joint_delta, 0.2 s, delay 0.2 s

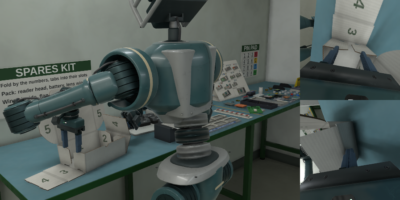R joints 14 32 -15 95 -91 83 -163, 418 -146 867, 0 83 -55, 1 -55 -83, 0. L joints 66 39 -80 109 69 -90 159, 416 136 892, 4 -1 -100, 100 2 4, 67. Torso joints 425. Base. Camera -562 891 1346, 60 -77 -22, -79 -61 -2

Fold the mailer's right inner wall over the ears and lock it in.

R513480495517483504533540 L488493491469505510481502 T499
